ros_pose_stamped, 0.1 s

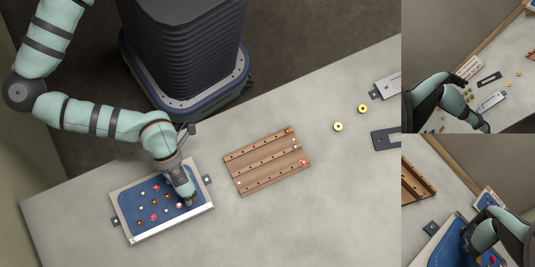R 551 -312 31, 23 -3 -97, 96 -14 24, 0, tips 18 36 68, 15 35 103, 5 37 63. L 494 265 295, 0 0 -100, -100 0 0, 81, tips 13 10 103, 18 -89 104, 3 -90 105. Base. Camera 702 -375 1265, -21 13 -97, 54 84 0
right_pose: {position: {x: 0.5513, y: -0.3115, z: 0.0306}, orientation: {x: 0.750, y: 0.650, z: 0.079, w: 0.089}}
right_gripper: {position: 0.0000}
right_thumb: {thumb_x: 0.0176, thumb_y: 0.0361, thumb_z: 0.0677}
right_index: {index_x: 0.0153, index_y: 0.0351, index_z: 0.1028}
right_middle: {middle_x: 0.0053, middle_y: 0.0366, middle_z: 0.0625}
left_pose: {position: {x: 0.4939, y: 0.2653, z: 0.2945}, orientation: {x: 0.707, y: -0.707, z: 0.000, w: 0.001}}
left_gripper: {position: 0.0806}
left_thumb: {thumb_x: 0.0127, thumb_y: 0.0103, thumb_z: 0.1033}
left_index: {index_x: 0.0178, index_y: -0.0890, index_z: 0.1043}
left_middle: {middle_x: 0.0035, middle_y: -0.0895, middle_z: 0.1053}
base: {forward: 0.0000, left: 0.0000, turn_left: 0.000}

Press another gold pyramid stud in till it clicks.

right_pose: {position: {x: 0.5533, y: -0.3131, z: 0.0515}, orientation: {x: 0.751, y: 0.650, z: 0.079, w: 0.090}}
right_thumb: {thumb_x: 0.0177, thumb_y: 0.0371, thumb_z: 0.0672}
right_index: {index_x: 0.0134, index_y: 0.0449, index_z: 0.1057}
right_middle: {middle_x: 0.0054, middle_y: 0.0366, middle_z: 0.0621}
left_pose: {position: {x: 0.4948, y: 0.2649, z: 0.2945}, orientation: {x: 0.707, y: -0.707, z: -0.001, w: 0.001}}
base: {forward: 0.0000, left: 0.0002, turn_left: 0.000}
